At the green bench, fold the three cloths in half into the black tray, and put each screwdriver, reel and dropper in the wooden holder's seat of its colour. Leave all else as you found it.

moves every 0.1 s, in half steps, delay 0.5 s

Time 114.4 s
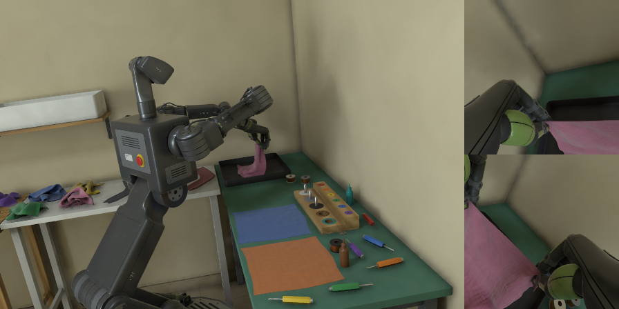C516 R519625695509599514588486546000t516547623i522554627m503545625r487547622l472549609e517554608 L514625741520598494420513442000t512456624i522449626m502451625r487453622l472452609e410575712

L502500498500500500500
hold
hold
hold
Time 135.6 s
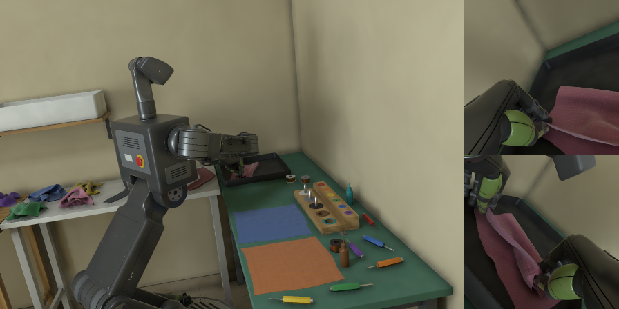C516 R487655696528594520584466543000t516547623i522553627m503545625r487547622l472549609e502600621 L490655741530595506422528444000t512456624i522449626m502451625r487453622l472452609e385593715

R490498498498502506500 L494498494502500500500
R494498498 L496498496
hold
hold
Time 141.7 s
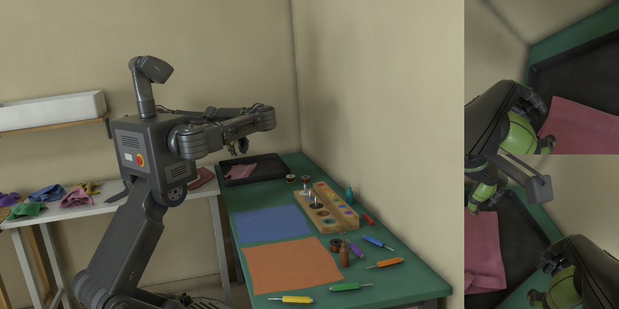C516 R490621677503600502584497554033t515523624i521570625m504570625r488570622l472573609e520572608 L492640729500600500415500448034t515478624i521428625m504429625r487428621l473426609e396576716

R500498492 L504526496
R500498494 L502520496
R500498494 L502514496
L502508498
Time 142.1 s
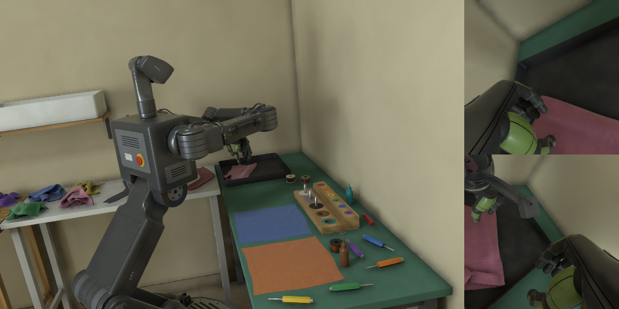C516 R490621675503600502584496554033t515523624i521570625m504570625r488570622l472573609e521572607 L496649728498600499415498448034t515478624i521428625m504429625r487428621l473426609e401581714

hold
hold
hold
hold
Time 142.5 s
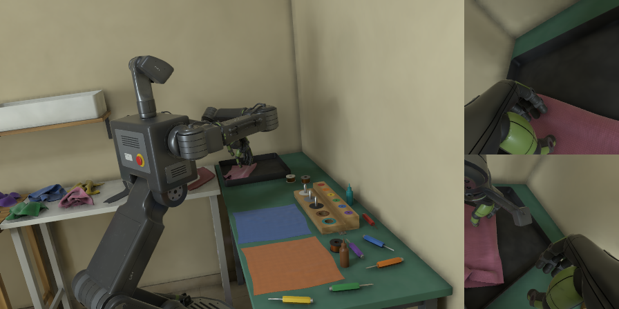C516 R490621674503600502584496554033t515523624i521570625m504570625r488570622l472573609e522572606 L496655728498600499415498448034t515478624i521428625m504429625r487428621l473426609e403584714

L500498496
L500500496
hold
L498500498
hold
L500500498
L500500498
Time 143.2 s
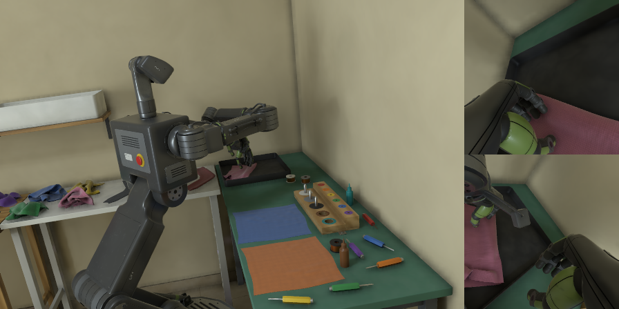C516 R490621674503600502584497554033t515523624i521570625m504570625r488570622l472573609e522572606 L497656728498600499415498448034t515478624i521428625m504429625r487428621l473426609e404585713

hold
L500500498
hold
hold
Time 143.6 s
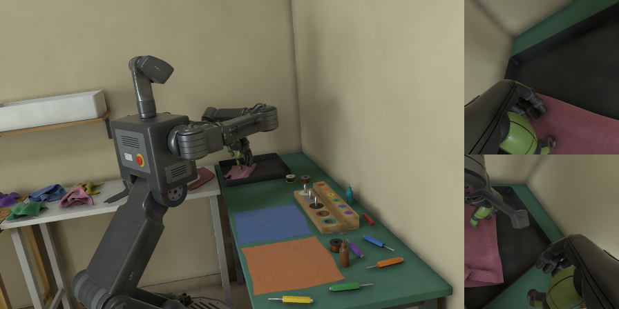C516 R490621674503600502584497554033t515523624i521570625m504570625r488570622l472573609e522572606 L497656728498600499415498448034t515478624i521428625m504429625r487428621l473426609e403585713

Lt500497500m500501500r500505500l500505500
Lt500493499i500503500m500502499
Lt501489498i500505499m500503499
L500498496t501492499r500503500l500502500
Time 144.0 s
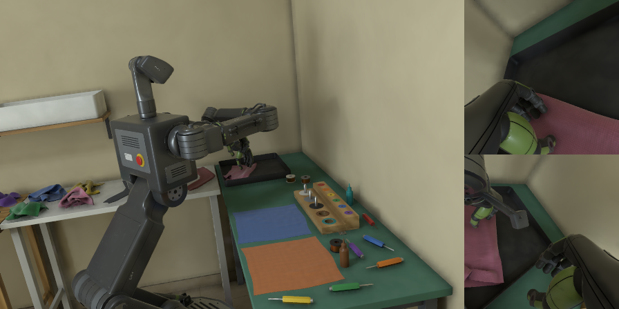C516 R490621674503600502584497554033t515523624i521570625m504570625r488570622l472573609e522572606 L497657728498600499415498448034t515478624i521428625m504429625r487428621l473426609e404585713

Lt500507502i500498501m500498501r500496500l500496500
Lt499510502l500495500
hold
hold
hold
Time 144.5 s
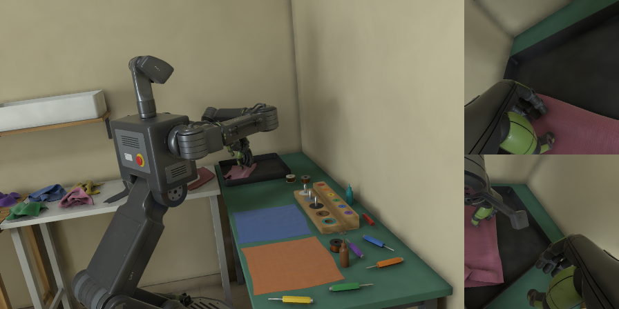C516 R490621674503600502584497554033t515523624i521570625m504570625r488570622l472573609e522572606 L497657728498600499415498448025t515471623i521431625m504431624r487433621l472431609e404586713

hold
hold
L500498498
L500502498
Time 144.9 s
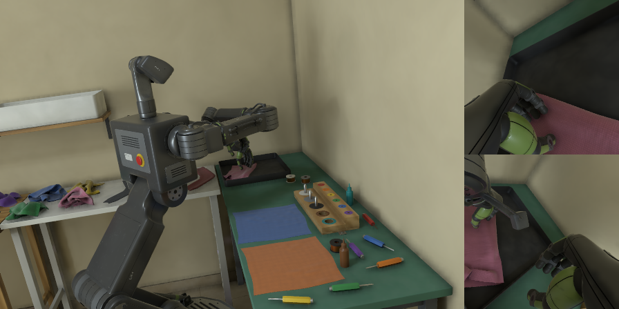C516 R490621674503600502584497554033t515523624i521570625m504570625r488570622l472573609e522572606 L497657728498600499415498448033t515477625i521429626m504429625r487429621l472426609e404586713

hold
L498502498
hold
L500500498
Li500499500
hold
L498500498
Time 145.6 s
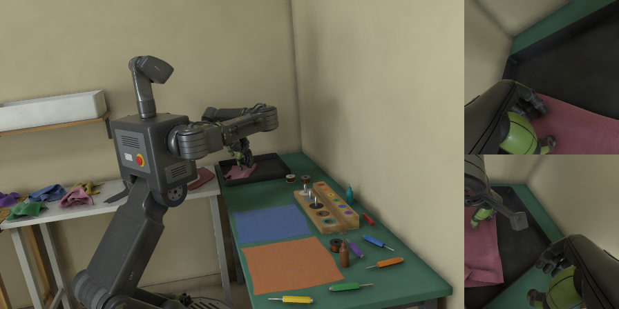C516 R490621674503600502584497554033t515523624i521570625m504570625r488570622l472573609e522572606 L497657728498600499415498448034t515478625i521429626m504429625r487429621l472426609e404586713

hold
Lm500499500
Li499499500
hold
L500500498
L502500498i500499500
L504500498
L508500496
L510500496
L512500496
L512500496
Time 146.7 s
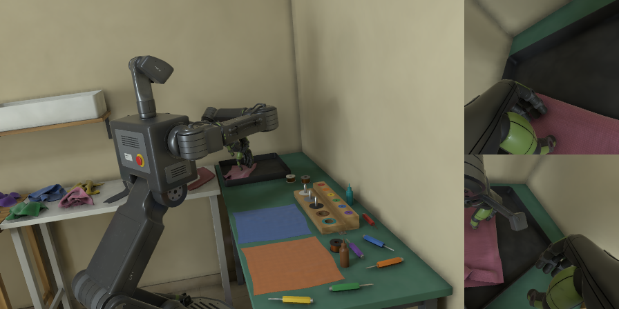C516 R490621674503600502584496554033t515523624i521570625m504570625r488570622l472573609e522572606 L497658728499600499415498448034t515478625i520429625m504429625r487429621l472426609e404586713

L514500494i501498501
L514500494
L512500494
L512500496
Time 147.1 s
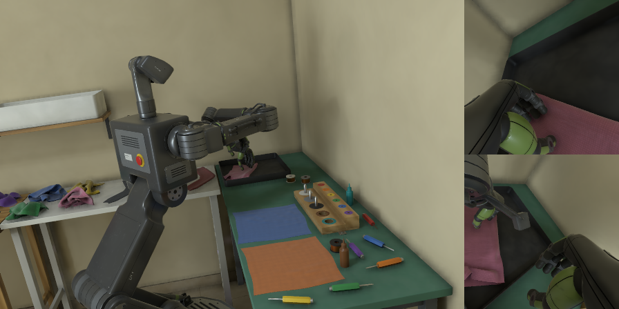C516 R490621674503600502584496554033t515523624i521570625m504570625r488570622l472573609e522572606 L499658728498600499415498448034t515478625i520429625m504429625r487429621l472426609e405586713

L510500496
L508500496i500498500
L506500496
hold
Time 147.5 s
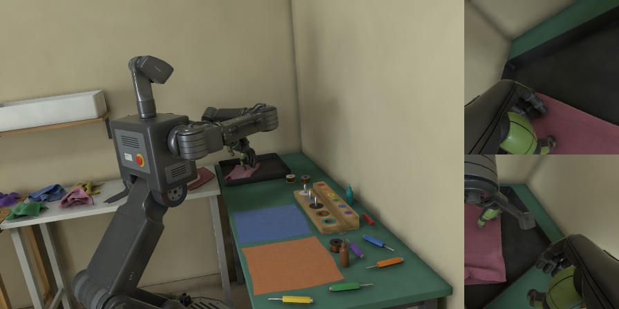C516 R490621674503600502584496554033t515523624i521570625m504570625r488570622l472573609e522572606 L502658727499600499415498448034t515478625i521429626m504428625r487429621l472426609e408587712

hold
L500498498t500498500i500499500m500501500r500501500l500501500
R500500498 L500494498t500494499i500502500r500505500l500506500
R500502500 L500486498500498500500t501483496i500508498m500504499
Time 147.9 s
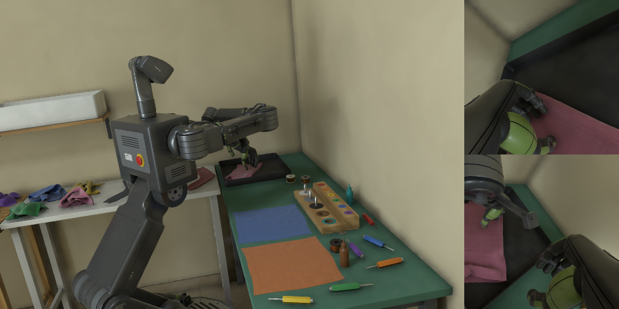C516 R490621674503600502584496554033t515523624i521570625m504570625r488570622l472573609e522572606 L504658727499600499415498448034t515478625i521429625m504428625r487429621l472426609e411587711

R500506504 L498472500t502475492i499514497m500507498r500504500
R500510506 L494462502502498498500m500507498r500503500l500503500
R500518512 L490456506502496498500t499514504i500494502m500498501r500497500l500497500
R500518512 L490462508502496498500m500496502
R500508506
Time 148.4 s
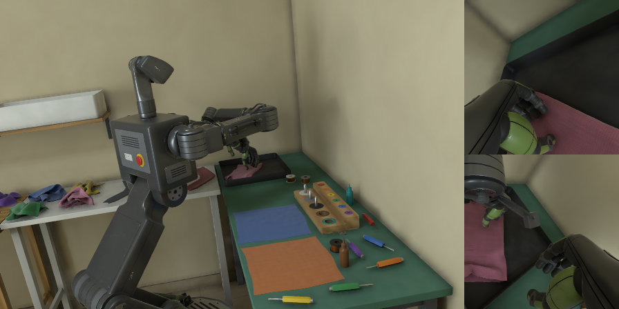C516 R490621674503600502584497554033t515523624i521570625m504570625r488570622l472573609e522572606 L504657727498600499415498448029t515474624i521430625m504429625r487432621l472430609e411587711

R500500500
Lt500502500
hold
R500500498
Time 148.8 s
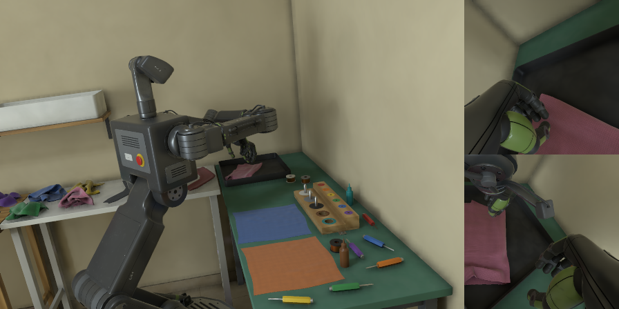C516 R490624676503600502584497554033t515523624i521570625m504570625r488570622l472573609e521573608 L502649729500600500416500446014t516464622i521436625m504433624r487433621l472431609e408583712

R500504498
R500506498
R500504498
hold
R500500496
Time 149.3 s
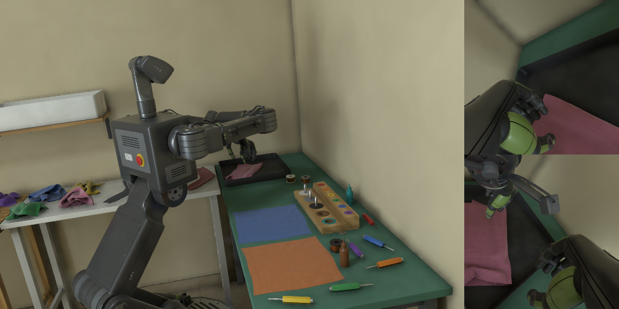C516 R490625677503600502584497554033t515523624i521570625m504570625r488570622l472573609e521574608 L502648729500600500416500445029t515475624i521431626m504431625r487431621l472429609e407582712

R500502496
hold
R500500498
R500500498
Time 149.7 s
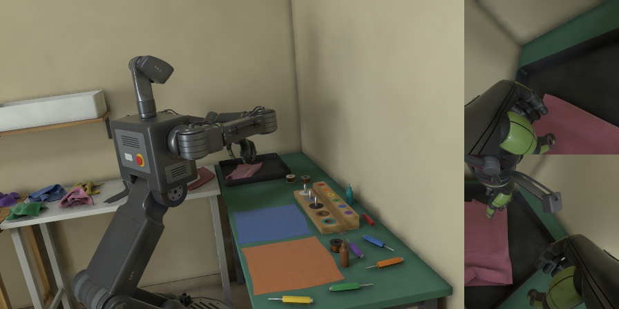C516 R490627677503600502584497554033t515523624i521570625m504570625r488570622l472573609e521575608 L502649729500600500416500445029t515475624i521431626m504431625r487431621l472429609e407582712

R498502498
hold
R500500496
hold
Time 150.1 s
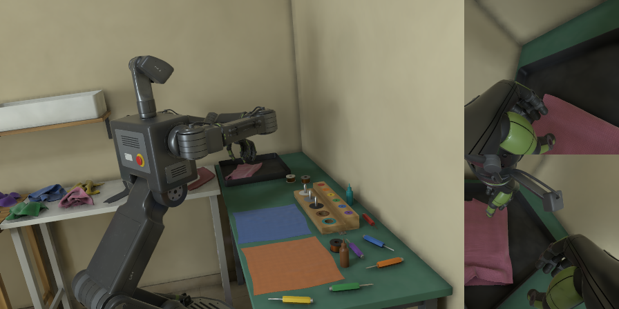C516 R490627677503600502584497554033t515523624i521570625m504570625r488570622l472573609e521575608 L502649729500600500416500445029t515475624i521431626m504431625r487431621l472429609e407582712

hold
R500498498
R502498500
R502500500
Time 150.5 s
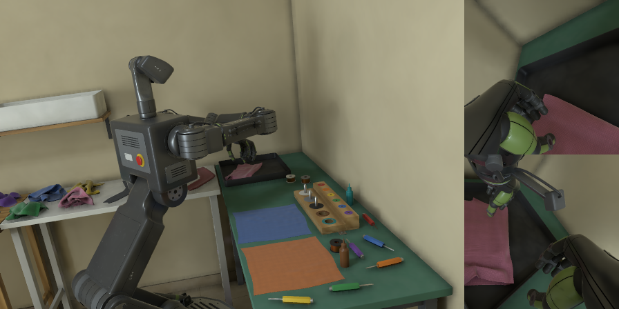C516 R490628677503600502584497554033t515523624i521570625m504570625r488570622l472573609e521575608 L502649729500600500416500445029t515475624i521431626m504431625r487431621l472429609e407582712

R506500504500498500500
R508500508500496500500
R512500510500494500500
R514500512500494500500
R514500512500494500500
R514500512500494500500
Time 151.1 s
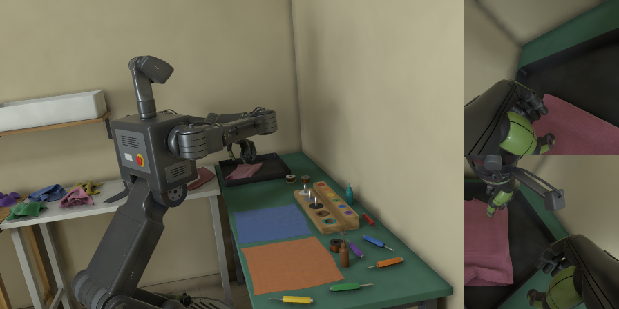C516 R491628677503600502584497554033t515523624i521570625m504570625r488570622l472573609e521575608 L502649729500600500416500445029t515475624i521431626m504431625r487431621l472429609e407582712

R514500514500494502500
R514500514500494502500
R514502512500494500500
R514502512500496500500
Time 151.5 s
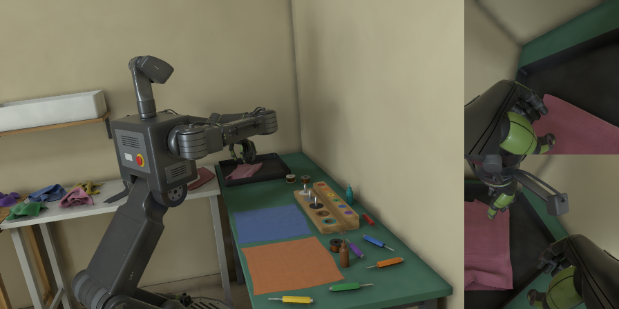C516 R493629680503600502582497557033t515523624i521570625m504570625r488570622l472573609e521575608 L502649729500600500416500445029t515475624i521431626m504431625r487431621l472429609e407582712

R514500512500496500500
R514500514500494500500
R514500514500494500500
R514500512500494500500
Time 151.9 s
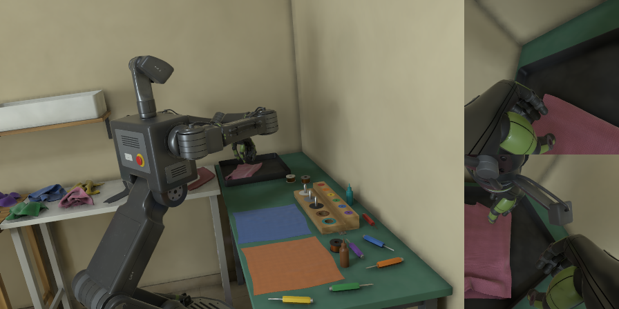C516 R496629684502600501579498561033t515523624i521570625m504570625r488570622l472573609e522575607 L502649729500600500416500445029t515475624i521431626m504431625r487431621l472429609e407582712

R514500512500494502500
R514500512500494502500
R514500514500494500500
R514500514500494500500
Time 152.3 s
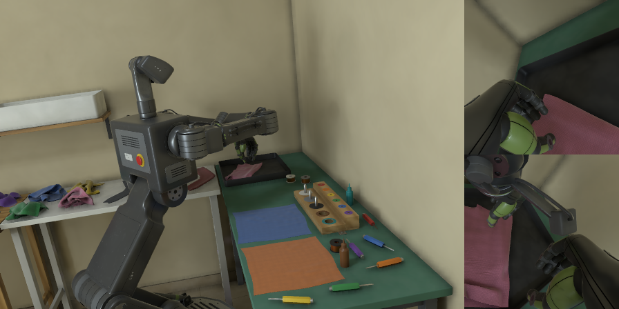C516 R499630687502600501577498564033t515523624i521570625m504570625r488570622l472573609e522575607 L502649729500600500416500445029t515475624i521431626m504431625r487431621l472429609e407582712

R514500512500494500500
R514500512500494500500
R514500512500496500500
R512500514500494500500
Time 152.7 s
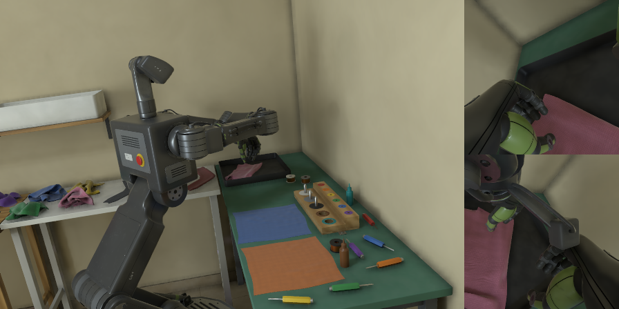C516 R502631690500600501574499568033t515523624i521570625m504570625r488570622l472573609e522576607 L502649729500600500416500445029t515475624i521431626m504431625r487431621l472429609e407582712

R512500514500494500500
R514500512500494500500
R514500512500494500500
R512500512500494502500
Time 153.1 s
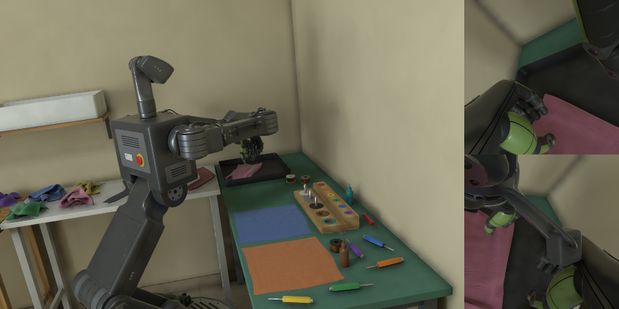C516 R506631694500600500570500571033t515523624i521570625m504570625r488570622l472573609e521576607 L502649729500600500416500445029t515475624i521431626m504431625r487431621l472429609e407582712

R512500512500496502500
R512500510500496500500
R508500506
R504500504500498500500
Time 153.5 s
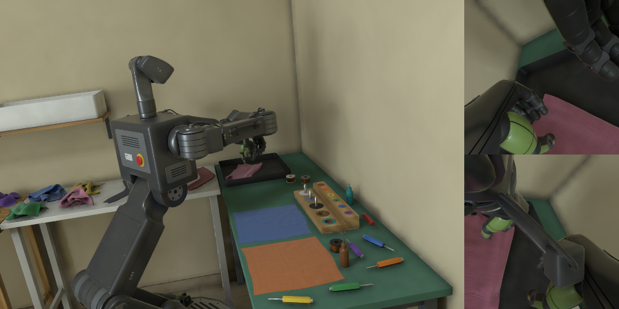C516 R509632697500600499567500574033t515523624i521570625m504570625r488570622l472573609e521576608 L502649729500600500416500445029t515475624i521431626m504431625r487431621l472429609e407582712

R502500500
hold
hold
R498498494 L498496502
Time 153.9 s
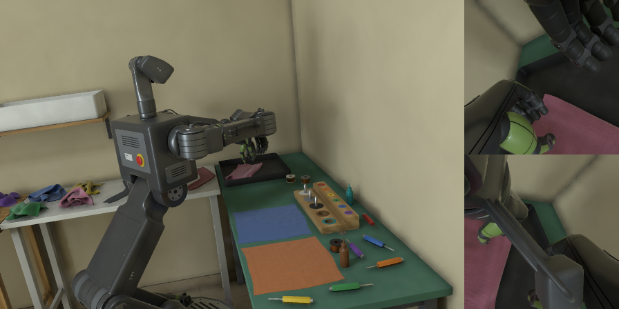C516 R512633701499600499564501577033t515523624i521570625m504570625r488570622l472573609e520577609 L502649729500600500416500445029t515475624i521431626m504431625r487431621l472429609e407582712

R498500490502502500500 L498496508
R494500484502504500500 L498494516
R490502478500508500500 L498494522
R488502474500510498500 L498492526
R484504472502510498500 L496492528
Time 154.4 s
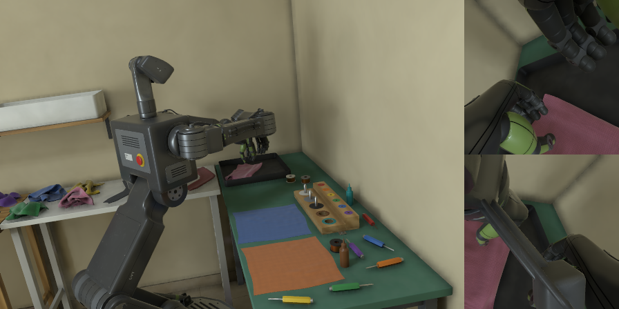C516 R512633701499600499563501577033t515523624i521570625m504570625r488570622l472573609e520577610 L502649729500600500416500445029t515475624i521431626m504431625r487431621l472429609e407582712

R480508476502510500500 L494490526
R478512482500512500500 L490488522
R474516488500512500500 L486484514502498498500
R470520494500512500500 L482480508502496496500
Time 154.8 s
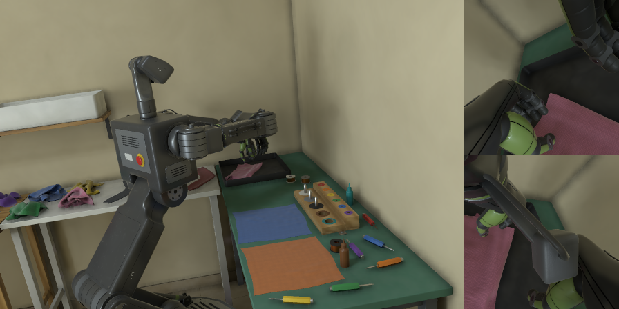C516 R511634699499600500566501575033t515523624i521570625m504570625r488570622l472573609e521577608 L502648733500600500416500445029t515475624i521431626m504431625r487431621l472429609e407582713

R466524500500514500500 L480478502502496496500
R466526502500516500500 L480478500502496496500
R466526502500514502500 L482478500
R472526504502512500500 L482478500502498498500
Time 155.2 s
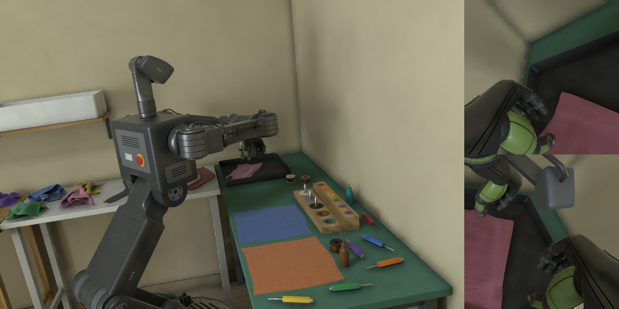C516 R507636694500600500572500569033t515523624i521570625m504570625r488570622l472573609e521578608 L501646739500600500416500446029t515475624i521431626m504431625r487431621l472429609e407582713

R478528504500510500500 L484480498502498498500
R484528504500506500500 L486484498502498500500
R490526506 L490484498
R494528506 L492486498
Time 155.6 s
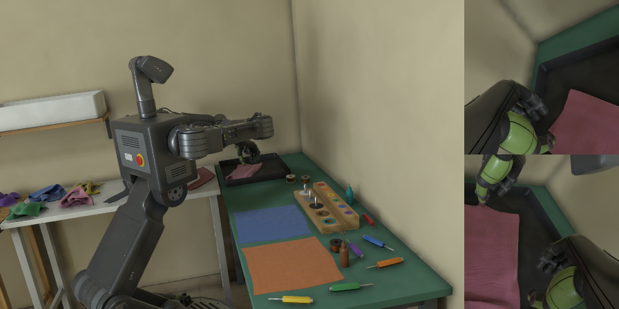C516 R500641694500600500579500561033t515523624i521570625m504570625r488570622l472573609e517581612 L497642741503600502418503443029t515475624i521431626m504431625r487431621l472429609e401580714

R496526506e488526504 L494488498
R498522504e488530504 L494490498
R498514502e492524500 L494492498
R498506500e494518500 L496494498
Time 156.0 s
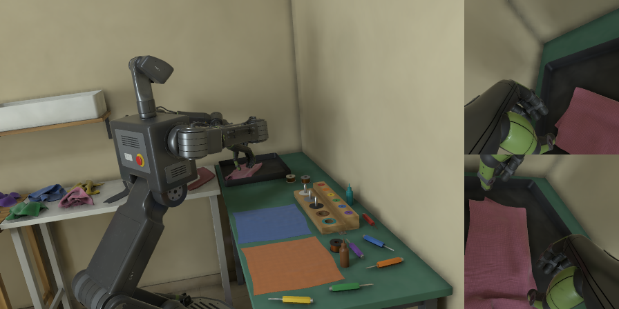C516 R494648695500600500584501555033t515523624i521570625m504570625r488570622l472573609e512585617 L493639741504600503419505442029t515475624i521431626m504431625r487431621l472429609e397578715

R498500500
hold
hold
hold
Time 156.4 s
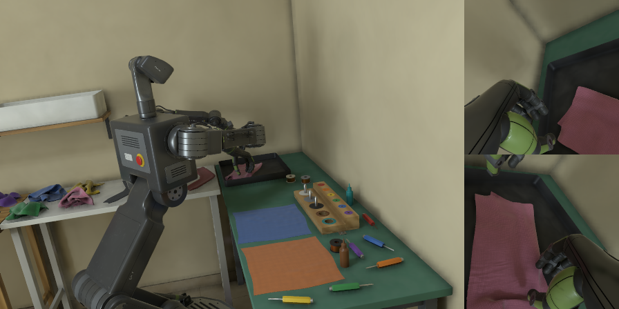C516 R494654697500600500584501555033t515523624i521570625m504570625r488570622l472573609e509590618 L492637741504600503419505442029t515475624i521431626m504431625r487431621l472429609e395577716

R500500496
R500506496
R500508498
hold
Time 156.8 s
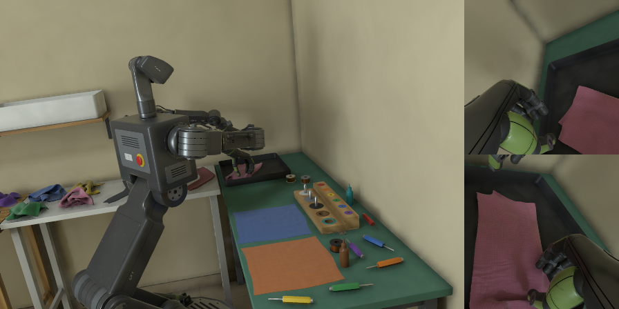C516 R493655698500600500584500555033t515523624i521570625m504570625r488570622l472573609e509593618 L491636741504600503419505442029t515475624i521431626m504431625r487431621l472429609e395577716

R500500498
R502500496
R502500496
R500500498
R500500498
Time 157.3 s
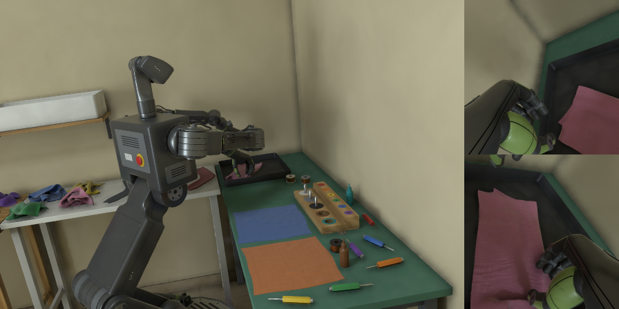C516 R493657698500600500584500555033t515523624i521570625m504570625r488570622l472573609e508593618 L491636741504600503419505442029t515475624i521431626m504431625r487431621l472429609e395577716

R500500498
R500500498
R500500498
R500500498
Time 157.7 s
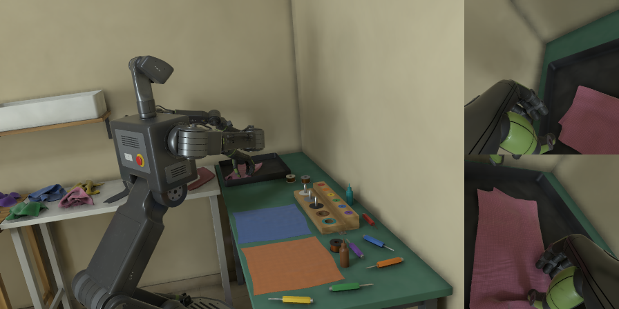C516 R494657698500600500584500555033t515523624i521570625m504570625r488570622l472573609e508594618 L491636741504600503419505442029t515475624i521431626m504431625r487431621l472429609e395577716

hold
hold
hold
hold
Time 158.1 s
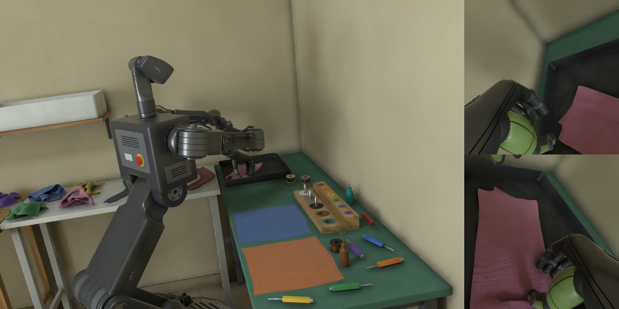C516 R493658698500600500584500555033t515523624i521570625m504570625r488570622l472573609e508594618 L491636741504600503419505442029t515475624i521431626m504431625r487431621l472429609e395577716

R500500496
Rt500501500
R500502496
R500502498
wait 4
Rt501500501
R504500498
R508500498500498500500
